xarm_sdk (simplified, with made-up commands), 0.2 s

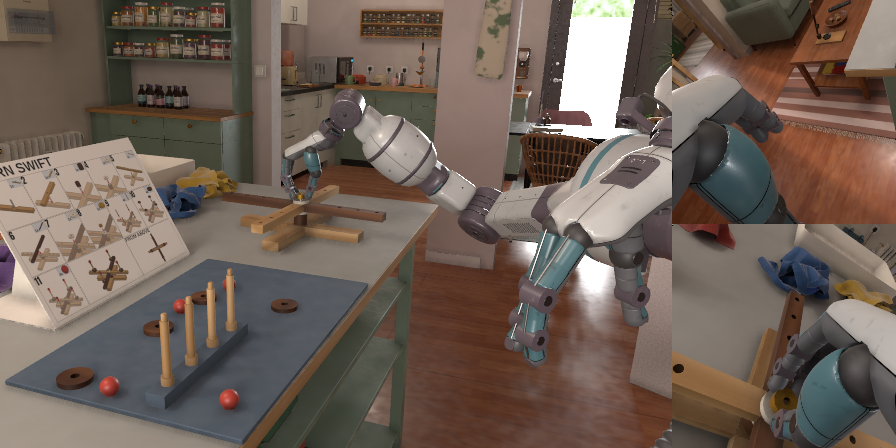R 416 -916 960, 1 0 -100, 57 -82 0, 17, tips 17 39 152, 34 74 154, 9 78 154. L 585 139 1089, 0 0 -100, -100 0 0, 119, tips 21 14 152, 30 -130 154, 6 -130 154. Base. Camera 1025 494 1331, -43 -86 -28, -90 44 3
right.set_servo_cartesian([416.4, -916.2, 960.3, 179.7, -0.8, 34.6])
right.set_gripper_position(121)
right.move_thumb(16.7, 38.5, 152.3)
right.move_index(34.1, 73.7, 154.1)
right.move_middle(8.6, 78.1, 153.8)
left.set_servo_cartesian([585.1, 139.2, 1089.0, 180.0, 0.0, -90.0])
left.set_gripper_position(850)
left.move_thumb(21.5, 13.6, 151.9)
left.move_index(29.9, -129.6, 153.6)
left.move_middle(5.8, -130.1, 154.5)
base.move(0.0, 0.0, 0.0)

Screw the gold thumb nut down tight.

right.set_servo_cartesian([416.1, -917.8, 957.3, 179.9, -0.5, 28.5])
right.set_gripper_position(13)
right.move_thumb(26.1, 74.5, 138.3)
right.move_index(30.5, 57.3, 148.1)
right.move_middle(8.0, 60.9, 146.4)
left.set_servo_cartesian([585.1, 138.0, 1089.3, 180.0, 0.0, -90.0])
base.move(-0.1, 0.0, 0.0)
